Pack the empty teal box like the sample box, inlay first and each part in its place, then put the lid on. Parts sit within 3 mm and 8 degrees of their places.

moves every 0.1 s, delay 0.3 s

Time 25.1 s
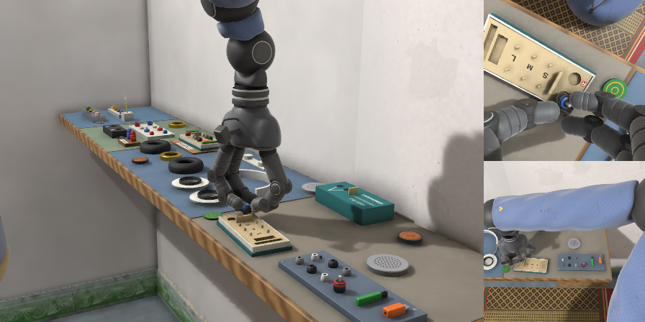C515 R499580480500600500423500564005t500483659i515515660m485507658e507446383

hold
hold
Rt500504498i500496498
Rt500501499i500499499
Rt500499500i500501500m500501500
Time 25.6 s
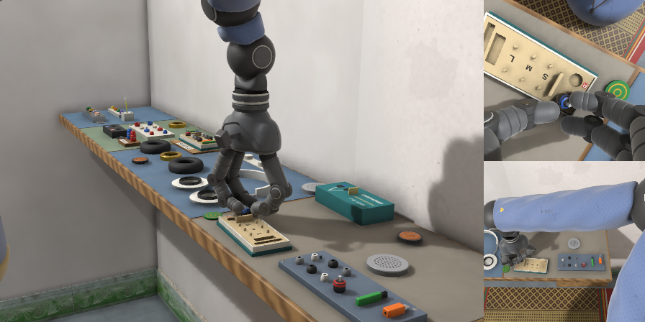C515 R499582480500600500423500564005t500483659i515515660m485507658e507447383

Rt500498500i500502500m500503500
Rt500496500i500504500m500504500
Rt500498500i500503500m500505500
Rt500500499i500501500m500507501
Ri500499500m500506501
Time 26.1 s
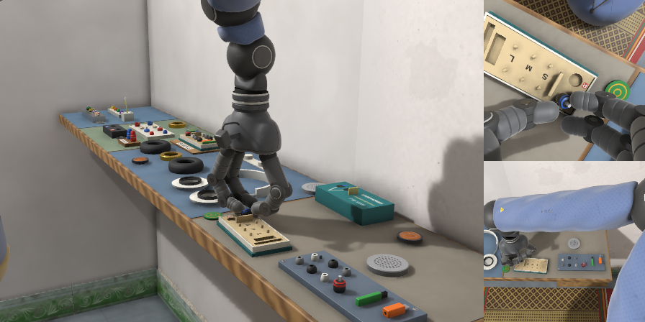C515 R499582480500600500423500564007t500482659i515516660m485507658e507447383

R499499501t500501500m500505501
R500488499t500501500
R503478495i500499500m500501501e493485488
R512478481500501500500t500501500e494484475
R521485466500502500500e498489462
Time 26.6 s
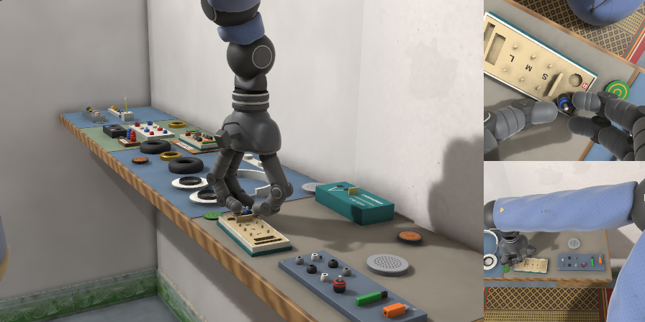C515 R499582480500600500423500564013t500481658i515517660m485516659e507447383

R528492456500502500500e502494454
R530498451500503500500e502498452
R531501450500504500500e501500452
R531501451499504500500e500501454
R531500451499503500500e498500456
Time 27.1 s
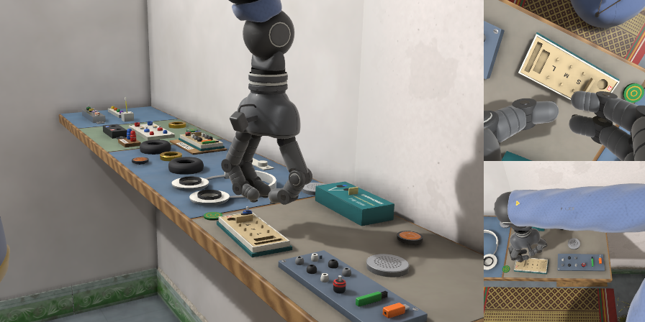C515 R508573467500600500425500566012t500482659i515517660m485517660e506441368

R530501451499503500500e496500458
R528502454499503499500e496502461
R525504460499503499500e497504468
R518511473e500506480
R509516486e504508492
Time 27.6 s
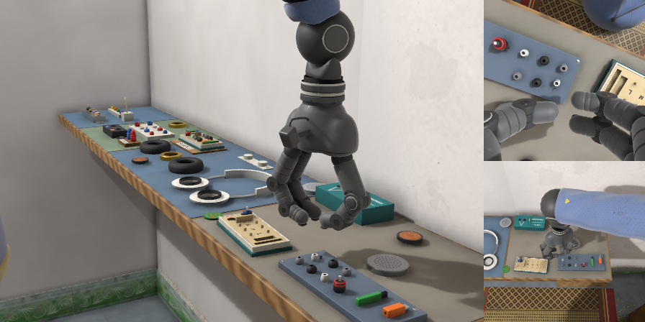C515 R524573441500600500429499570012t500482659i515517660m485517660e505441343

R502513496e504506499
Re502502500
R499500501
R499500501500500500500
hold
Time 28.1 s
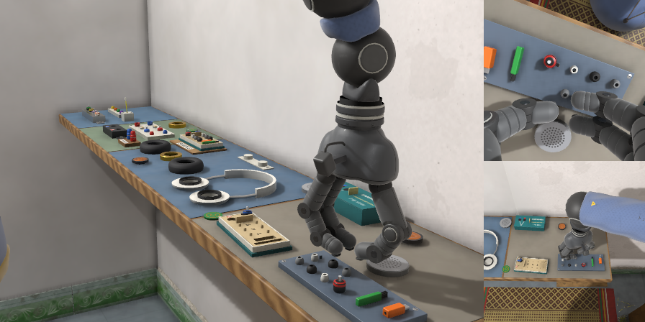C515 R533578428500600500431500572012t500482659i515517660m485517660e506444333

R499505501
R499509501500499500500
R499512501
R499511501500499500500
R499509501
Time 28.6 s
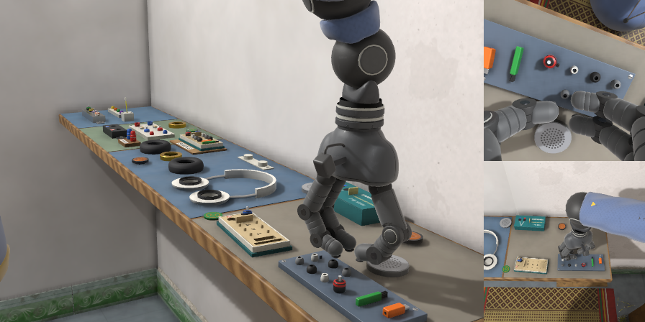C515 R532578428500600500431500572012t500482659i515517660m485517660e506445333

R499507501
R499504500
R499502500
hold
hold
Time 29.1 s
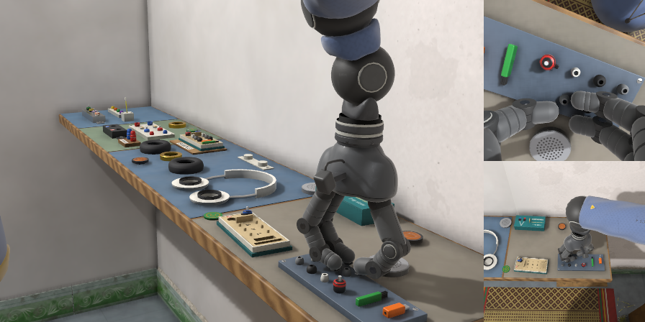C515 R532583428500600500430500571012t500482659i515517660m485517660e508448334

Rt500505500i500495500m500495500
hold
Ri500495500m500495500
Rt500504500i500495500m500495500
Rt500499500i500500499m500495500
Rt500500499i500499499m500500499
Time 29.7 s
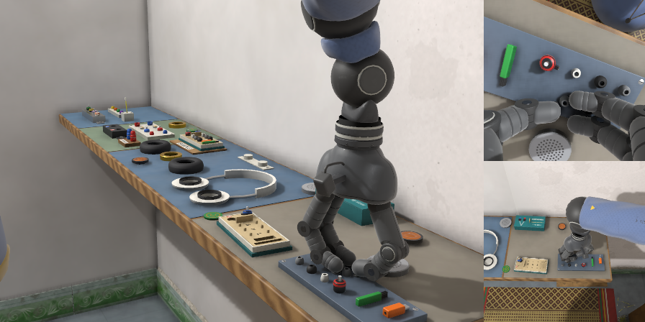C515 R532584428500600500430500571005t500485659i515513660m485514660e508448334

Rt500502498i500497498m500500499
Rm500500499
Rt500503498
hold
Ri500496499
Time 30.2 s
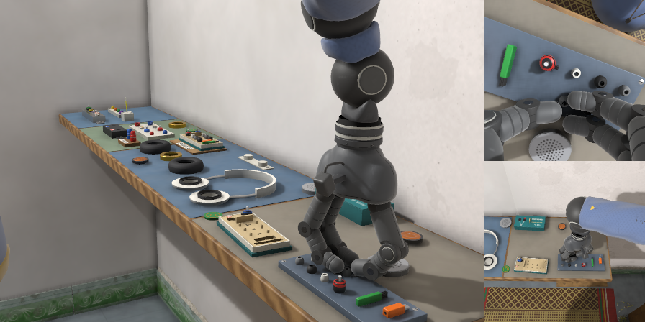C515 R532584428500600500430500571003t500486659i515513660m485510660e508448334

hold
Rt500503499
R499500501
R499499501
R499498501
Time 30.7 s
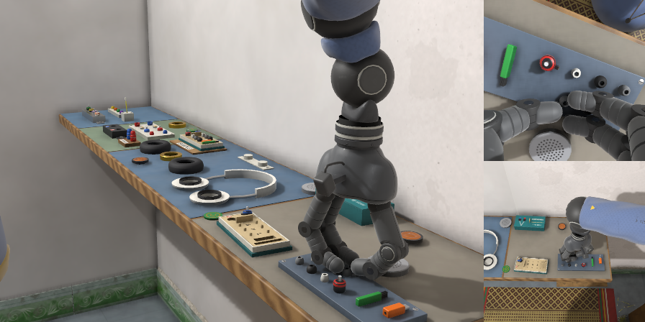C515 R532584428500600500430500571002t500486658i515513661m485509659e508448334

R499496501
R499494501e496494500
R499492501
R498488502
R497483504500502500500
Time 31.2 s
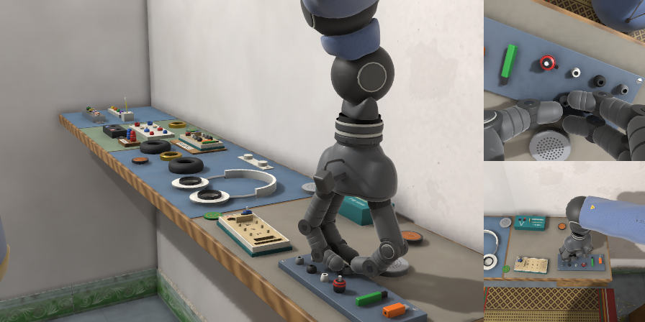C515 R532583428500600500430500571002t500486659i515513661m485509659e508448333

R491483512500510500500
R482488525500522500500i500495497m500499499e501497515
R476495533499532500500e506502523
R475498535499538500500e509507525
R476500532500539500500e509509522
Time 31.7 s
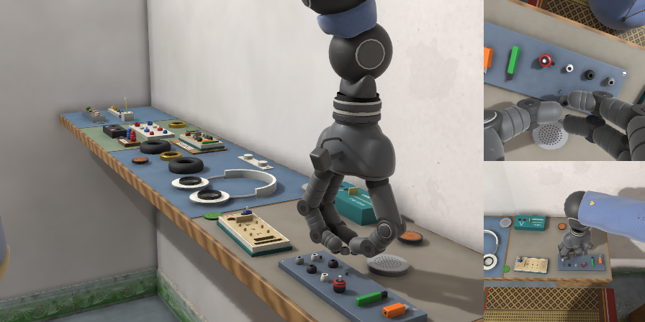C515 R531575430500600501434500575002t500486659i515513661m485509659e506444334

R478501530500540500500e509510520
R478501530500540501500e509511521
R478501530500540501500e508511523
R476501532500539500500e508511525
R475503534500538500500e508512527
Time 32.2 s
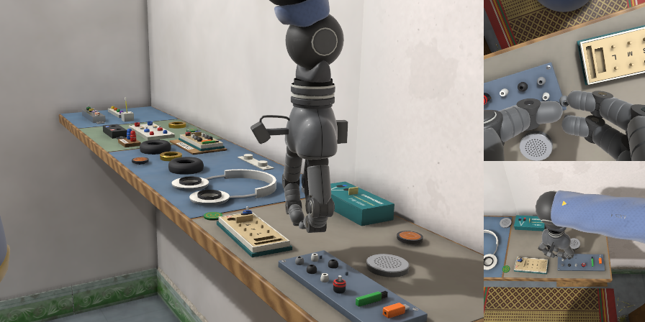C515 R519574446501600500495500600002t500486659i515513661m485508659e509447346

R479507529500531500500e507512525
R485514520500521500500e507514519
R492514510501510500500e505511510
R496508503501504500500e503506502
hold
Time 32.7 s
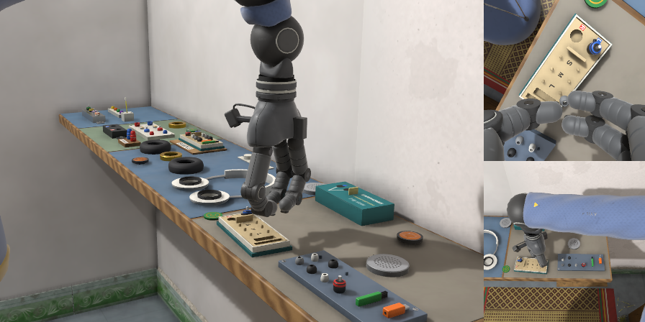C515 R507575462500600499559500581002t500486659i515513661m485508659e513453361

hold
hold
R500502501
R499504500
R499505499
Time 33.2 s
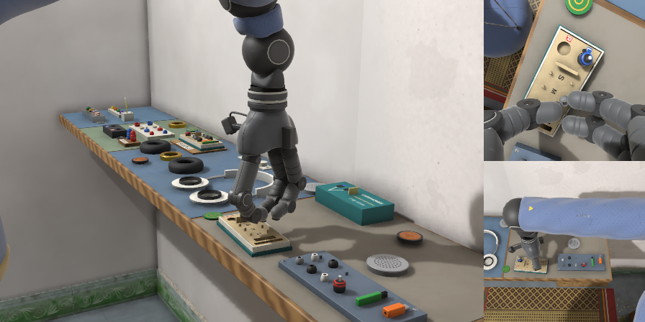C515 R505579465500600500566500575002t500486659i515513661m485508659e514455363

R499505500
R499505501
R499505501
R499504500
hold
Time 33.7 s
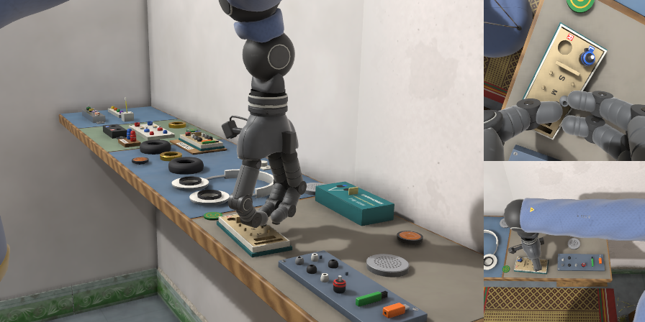C515 R505581464500600500566500575002t500486659i515513661m485508659e515457363

hold
hold
Rt500501499i500497498
Rt500501500i500499500
Rt500498500i500502500m500502500
Rt500497500i500503500m500503500
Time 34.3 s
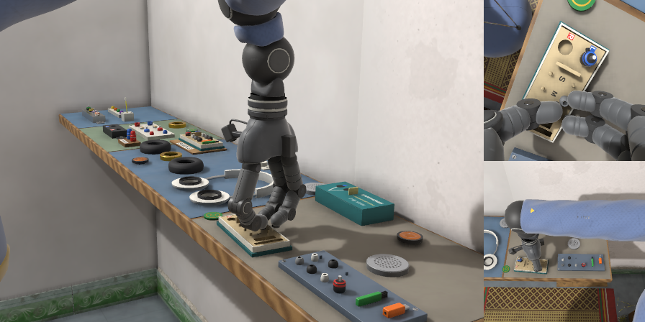C515 R505582464500600500566500575002t500486659i515513661m485508659e515458363

Rm500504500
Rt500499500i500501500m500504501
R500495500
R500485499m500502501
R504479491500501500500t500497500i500503500m500506501
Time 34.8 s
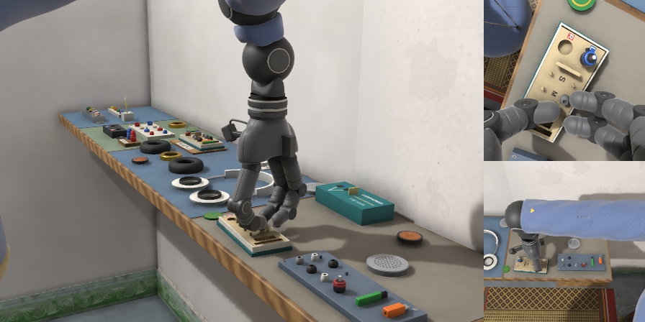C515 R505582464500600500566500575007t500483659i515515661m485511658e515458363

R510481476500502500500e493487472
R517489462499502500500e494491460
R520495454499503500500e495496455
R521500451500503500500e496501451
R521501450500503500500e494502450
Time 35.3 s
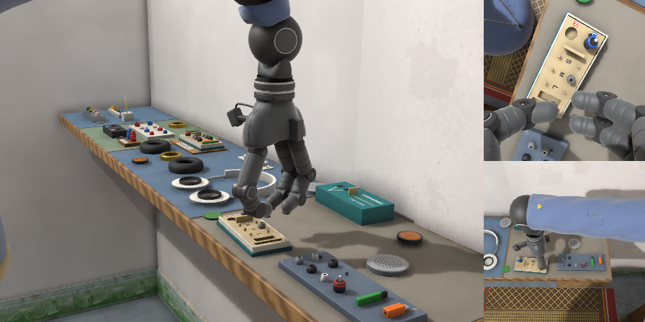C515 R509574457500600500567499574014t500481659i515517661m485518660e513453357

R522501450499504500500e492502453
R521500451499504500500e490502455
R520501454499503500500e490503458
R519502458499502500500e491504463
R514506468499502500500e494505473
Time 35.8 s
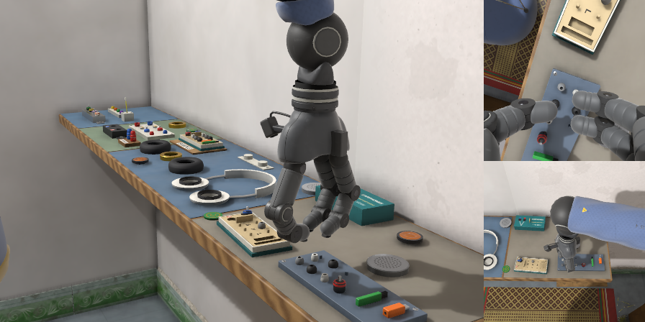C515 R520573431500600500572500570015t500480659i515518661m485519660e510453331

R509511480e498507484
R504513490e501507493
hold
hold
hold
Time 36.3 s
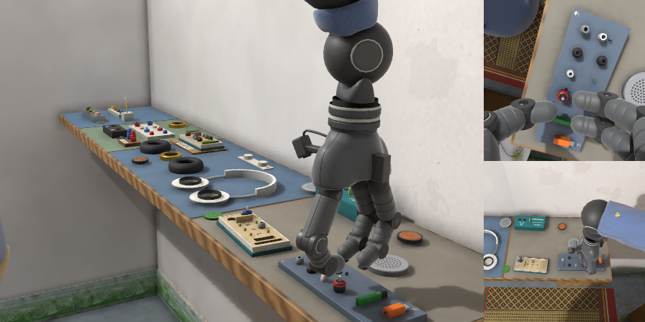C515 R528576414499600500574500567015t500480659i515518661m485519660e507456313

hold
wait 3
R499506501500501499500
R498512501500502499500
R498513501
R499510501
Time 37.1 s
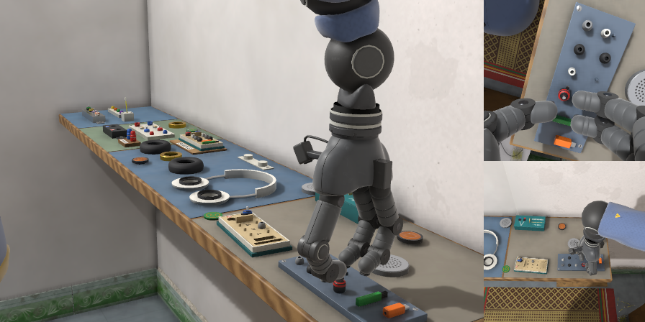C515 R528577413500600500574500567015t500480659i515518661m485519660e507457313

R499506501
hold
hold
Rt500506499i500495499m500496500
Rt500507499i500494499m500495500
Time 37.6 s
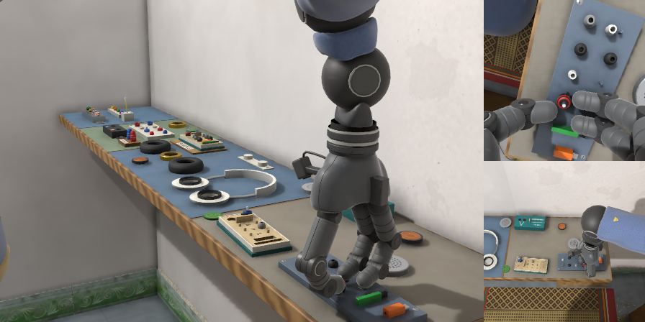C515 R528582413500600500575500566015t500480659i515518661m485519660e509460314

Rm500495500
Rt500499500i500499500m500495500
Rm500495500
Rm500495500
Rm500495500
Rt500502499i500498499m500500499
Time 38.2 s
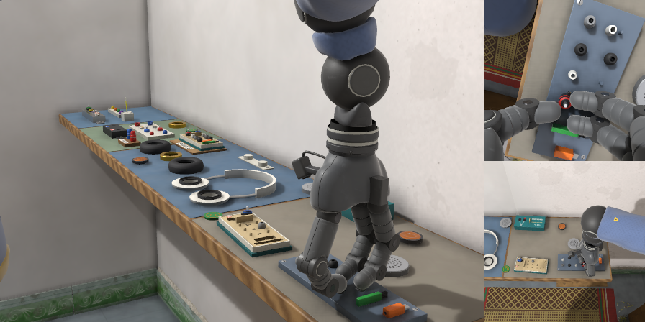C515 R528582413500600500575500566007t500485659i515515661m485513660e509460314

Rt500504498i500496498m500499498
Rt500505497i500495498m500499498
Rt500505498
hold
hold
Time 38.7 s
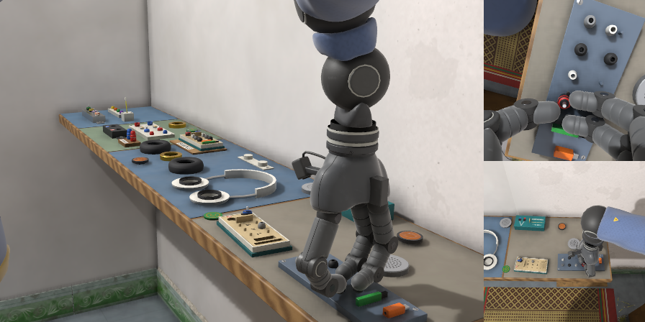C515 R528582413500600500575500566005t500484659i515515660m485509659e509460314

R499499501
R499498501
R499497501
R500495501
R500493500
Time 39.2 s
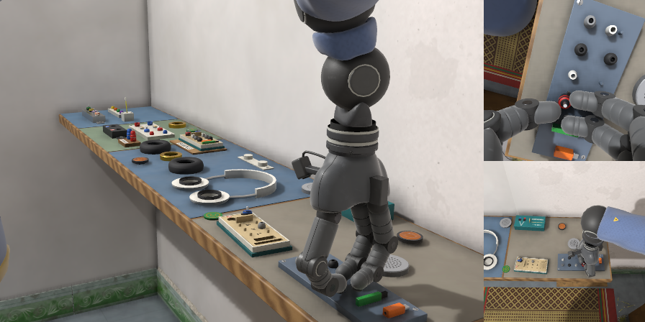C515 R528582413500600500575500566004t500485659i515515661m485508658e509460314

R499490501
R498484502500499500500e494488499
R496478505500496500500
R489480517500483500500
R482486530500469500500e500484526
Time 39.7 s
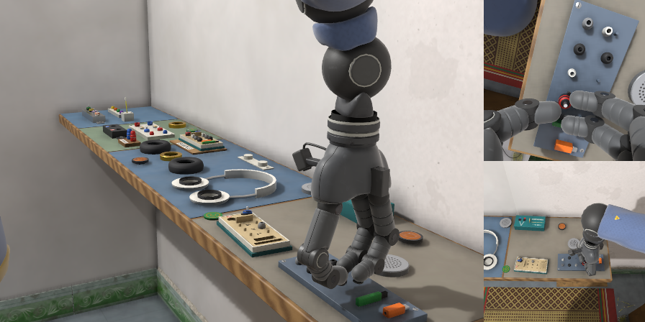C515 R528579413500600500575500566004t500485659i515515661m485508658e508458313

R479493536499461500500e502484534
R479497535499458500500e503487533
R480500531500458500500e502490529
R482501529501458500500e501491527
R483501528501458500500e500491526
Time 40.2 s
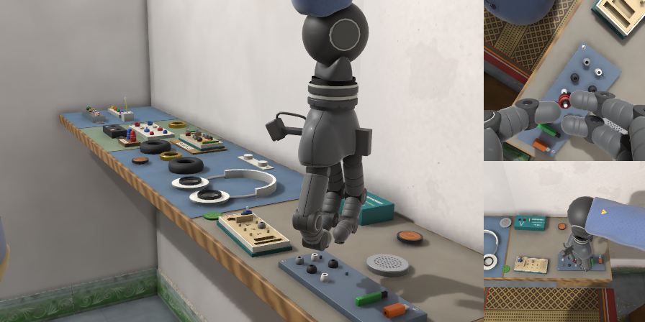C515 R522570424500600500544500590004t500485659i515515661m485508658e506450323

R484501527500458500500e500491527
R484500527500458500500e499491527
R484500526500458500500e498491526
R484500526500457500500e497490526
R484501525500457500500e496490526
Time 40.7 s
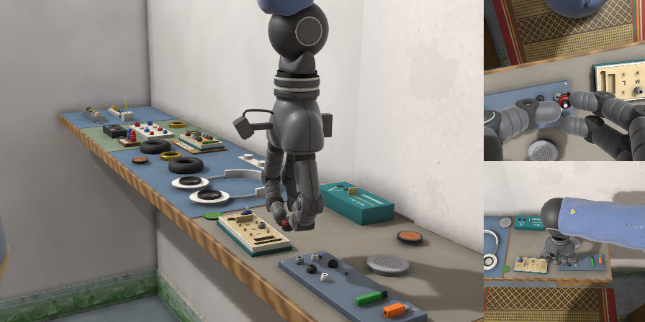C515 R513570439500600500469500595004t500485659i515515661m485508658e506444338

R484501526501457500500e495490526
R484501526501458500500e495490526
R484500527500458500500e494490528
R483500528500458500500e493491529
R482501530501457500500e491490531
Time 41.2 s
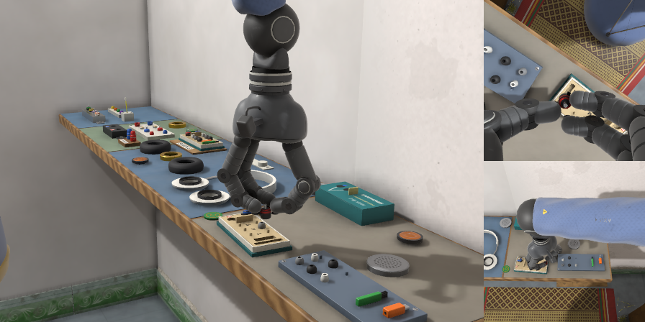C515 R505570452500600500411500545004t500485659i515515661m485508658e504438353

R481501531501458500500
R479505533501459500500
R479511533501462500500
R486518523501472500500
R494521510500484499500e500506519
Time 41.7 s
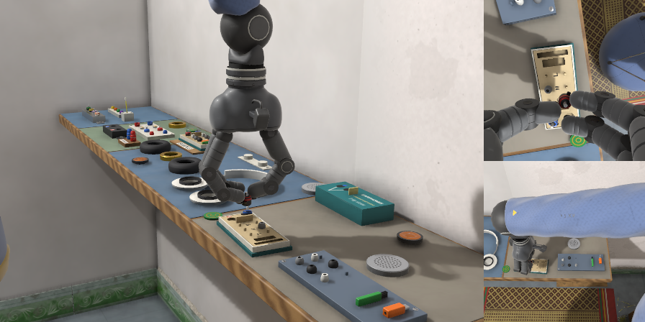C515 R496570467500600500405500470004t500485659i515515661m485508658e500433370

R498515502500493500500e501504508
hold
hold
R499501500
hold
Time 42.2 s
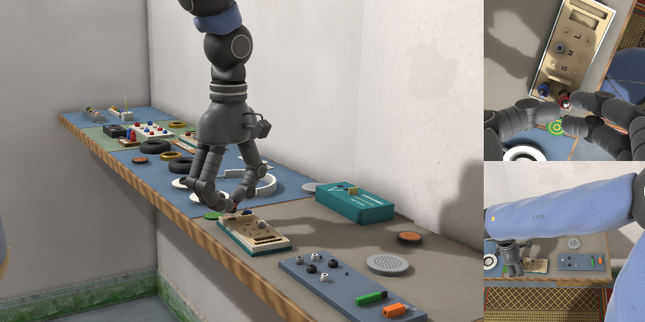C515 R490578477500600499427499432004t500485659i515515661m485508658e499434384

hold
Ri500494496
hold
R499501500
hold
hold
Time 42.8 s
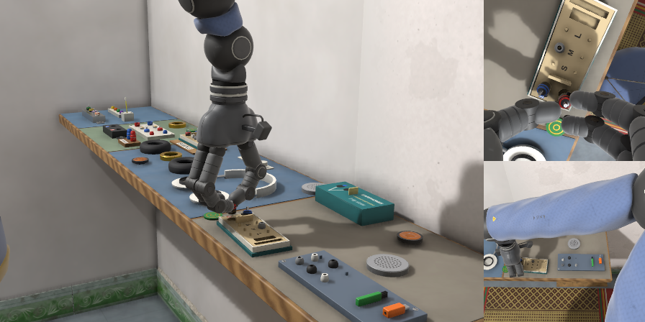C515 R490578477500600500427499432004t500485659i515515661m485508658e499435384

hold
R500502500500499499500
R500504501
R500506501500499500500
R500506501
R500506501
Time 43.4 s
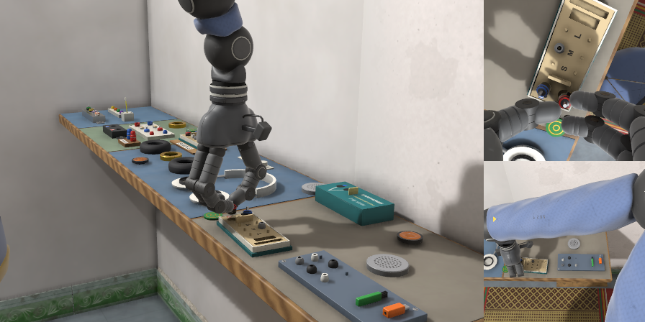C515 R490578477500600500427500432004t500485659i515515660m485508658e499435384

R499506501
R498505500
hold
hold
hold
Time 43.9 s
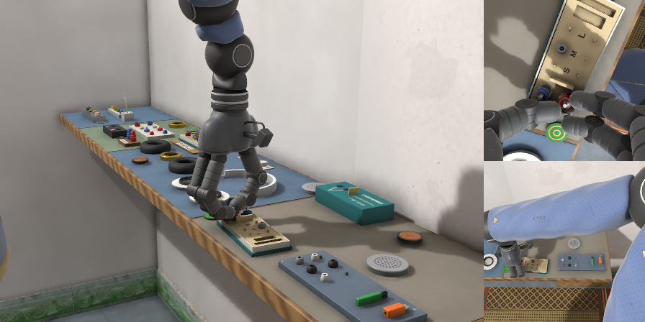C515 R491581477500600500428500431004t500485659i515515660m485508658e500437385

hold
hold
Rt500502499i500497499
Rt500499500i500499500
Rt500498500i500502500m500502500
Rt500497500i500503500m500503500
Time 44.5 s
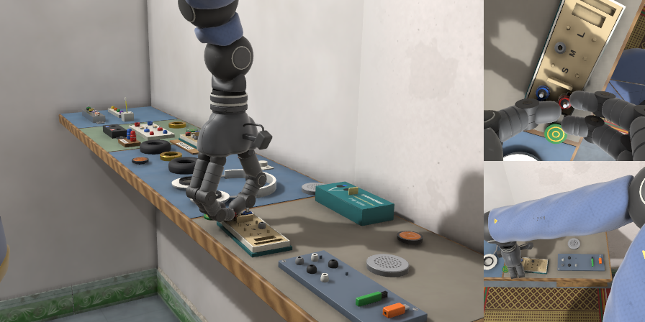C515 R490582477500600500428500431004t500485659i515515660m485508658e500437385

Rt500497500i500504500m500507501
Ri500501500m500507501
hold
Rm500504501
R500494500m500502501
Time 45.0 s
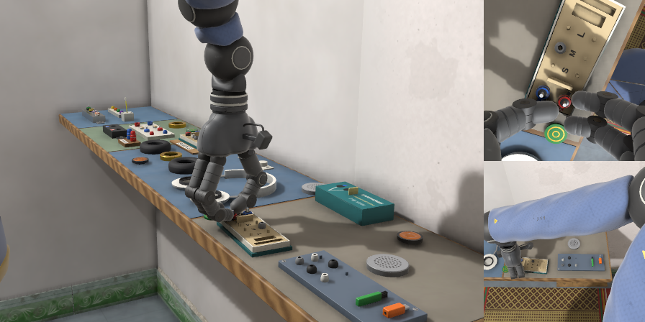C515 R491582477500600500428500431011t500481659i515518660m485512659e500437385

R500483499
R505478490500494500500t500502500i500499500m500500501
R513480475500484500500e491480471
R520488462500475500500i500499500m500499500e491481463
R524494456500467499500e492483460
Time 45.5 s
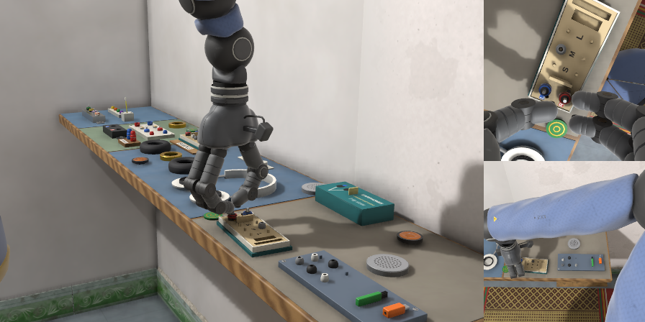C515 R491577476500600500428500430013t500481659i515517660m485517660e499435384

R525500454500462499500e493487462
R524500457500461500500e492488466
R522501458499461500500e491489468
R522500460500461499500e490490471
R523500458500461499500e490490471
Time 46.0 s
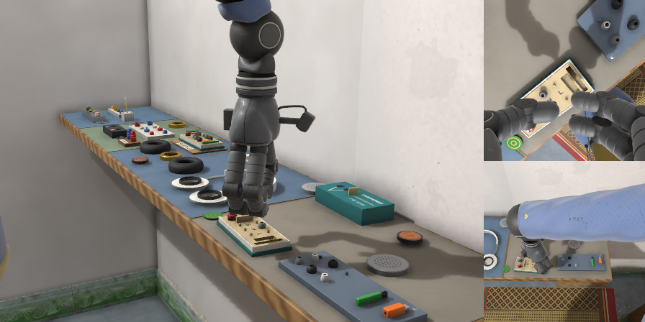C515 R503573455500600501475501403011t500483659i515516660m485516660e495426365

R524500456499460499500e489490471
R523502456499463499500e497501465
R522504459499469500500e510519453
R518508467500477500500e516527457
R511515480499486500500e513521478
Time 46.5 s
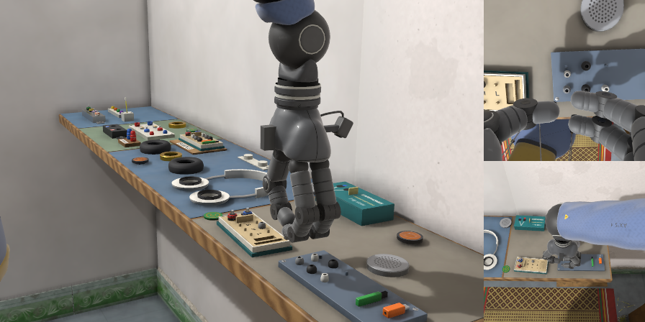C515 R515572433500600500544500410011t500483659i515516660m485516660e490421349

R504515493499493499500e508510497
hold
hold
hold
hold
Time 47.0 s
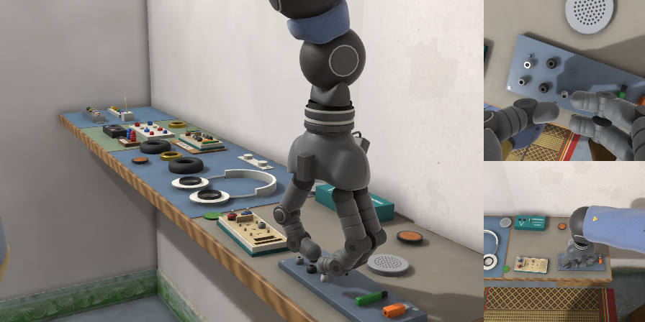C515 R522578421500600501569501428011t500483659i515516660m485516660e495430333

R499505501
R498510501
R498512500
R499511500
R499509501e507509499
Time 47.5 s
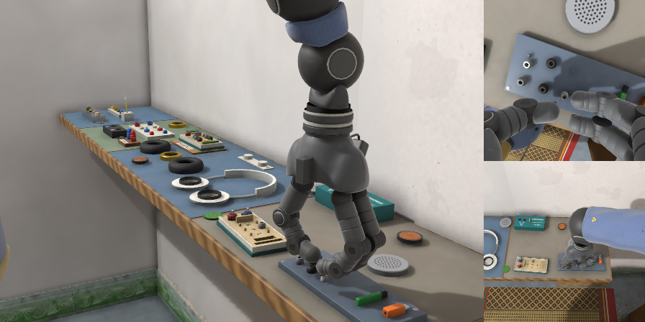C515 R522579421500600500569500428011t500483659i515516660m485516660e496430333

R499507501e508512496
R499504501e505509496
hold
hold
Rt500504500i500496500m500496500
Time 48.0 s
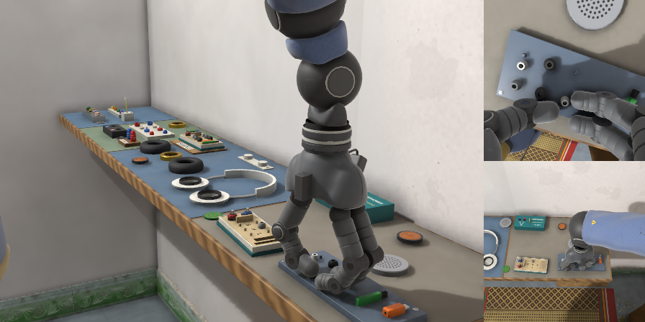C515 R521584421500600500569500428011t500483659i515516660m485516660e499435333

Rt500505500i500495500m500495500
Ri500495500m500495500
Rt500504500i500495500m500495500
Rt500499500i500499500m500498500
Rt500501498i500498498m500499499
Rt500502498i500497498
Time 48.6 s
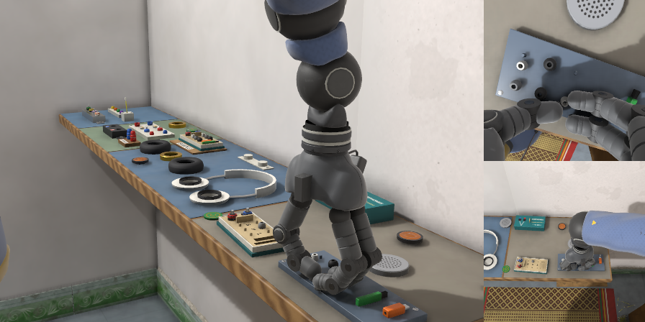C515 R521584421500600500569500428003t500487659i515512660m485512660e500436333

Rt500502498
Rt500503498m500498499
hold
Rt500503499
Ri500496498
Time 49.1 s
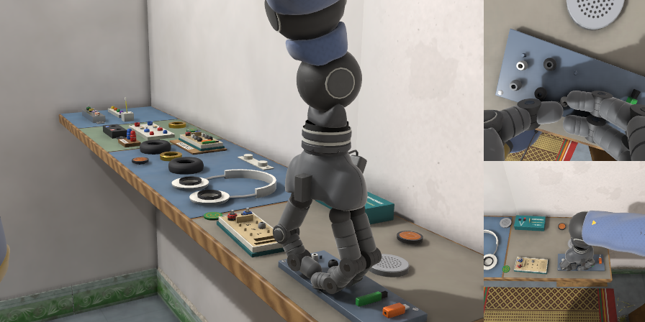C515 R521584421500600500569500428001t500487659i515512660m485509659e500436333

hold
R499498501
R499496501
R499495501
R499493500
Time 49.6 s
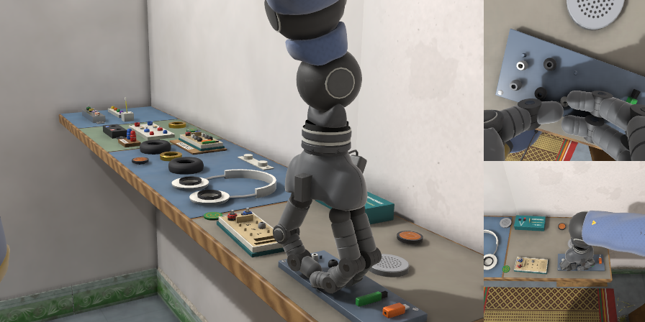C515 R521584421500600500569500428000t500487659i515512661m485508659e500436333

R499491501
R499486502
R497483506
R490484517
R482489529
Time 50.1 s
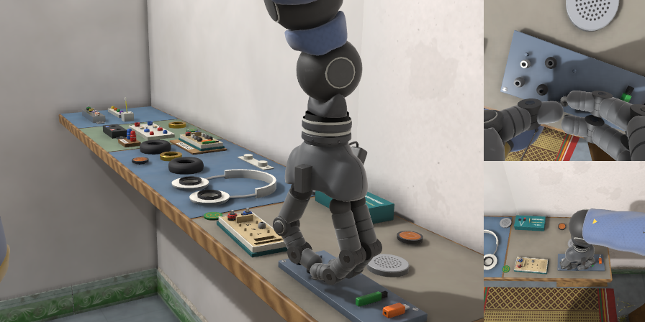C515 R521580420500600500569500428000t500487659i515512661m485508659e498434332

R475495539e501493534
R473499544
R471500547
R471501547
R472501546e502500542
